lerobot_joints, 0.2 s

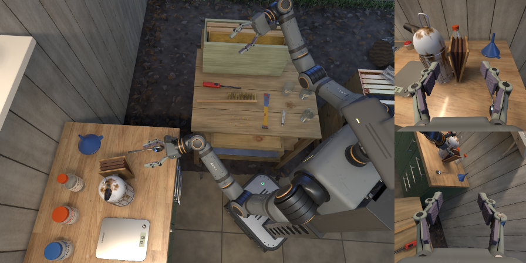R joints 63 14 62 82 -102 72, 647 -116 406, 11 93 -34, 65 19 73, 70. L joints 13 10 104 -52 -73 51, 582 452 207, 50 83 -25, 84 -53 -9, 80. Torso joints 817. Camera 207 504 1207, 29 -26 -92, -66 -75 0
{"right_j1.pos": 62.7, "right_j2.pos": 13.7, "right_j3.pos": 62.4, "right_j4.pos": 81.8, "right_j5.pos": -102.0, "right_j6.pos": 72.2, "right_grip.pos": 66, "left_j1.pos": 12.6, "left_j2.pos": 10.5, "left_j3.pos": 103.9, "left_j4.pos": -52.2, "left_j5.pos": -72.7, "left_j6.pos": 50.7, "left_grip.pos": 75, "t1.pos": 817.2}

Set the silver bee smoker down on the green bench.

{"done": true}
